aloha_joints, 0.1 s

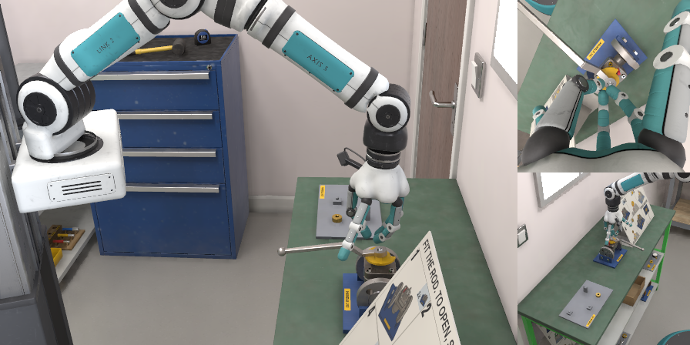R joints 27 47 79 0 58 6, 609 -284 1022, -7 3 -100, 84 -54 -7, 7, tips 0 -10 146, 111 -36 131, 7 10 146, -8 10 146, -110 -36 132. Torso joints 802. Camera 198 -1186 1640, 19 88 -44, 97 -24 -5
[0.477, 0.820, 1.380, -0.005, 1.011, 0.096, 0.05, 0.000, -0.010, 0.146, 0.111, -0.036, 0.131, 0.007, 0.010, 0.146, -0.008, 0.010, 0.146, -0.110, -0.036, 0.132, 0.802]

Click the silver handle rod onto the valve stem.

[0.474, 0.848, 1.343, -0.010, 1.015, -0.064, 0.05, 0.000, -0.012, 0.147, 0.114, -0.037, 0.128, 0.007, 0.010, 0.146, -0.006, 0.010, 0.145, -0.112, -0.037, 0.129, 0.802]
